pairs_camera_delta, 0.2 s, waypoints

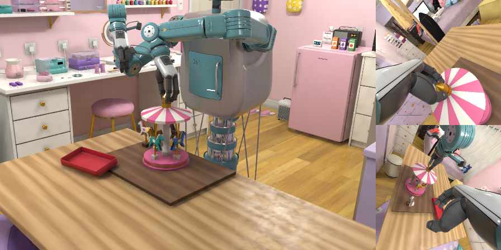R -243 -219 1501, -2 94 33, 19 32 -93, 46, tips 15 16 125, 24 77 125, 6 77 125. L -70 -90 1305, -2 94 33, -59 -28 76, 20, tips 14 -27 124, 24 -61 125, 6 -62 125. Base. Camera 587, 2 -94 -33

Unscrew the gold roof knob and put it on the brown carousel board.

R: position x=+1 y=+0 z=-1 thumb thumb_x=+0 thumb_y=+0 thumb_z=+0 index index_x=+0 index_y=+0 index_z=+0 middle middle_x=+0 middle_y=+0 middle_z=+0 | L: position x=+1 y=+0 z=+0 rotation rx=+0.0 ry=-15.4 rz=-5.6 grip=-15 thumb thumb_x=+3 thumb_y=-17 thumb_z=-5 index index_x=-2 index_y=+10 index_z=-3 middle middle_x=+0 middle_y=+4 middle_z=-1 | base forward=+0 left=+0 turn_left=+0.0
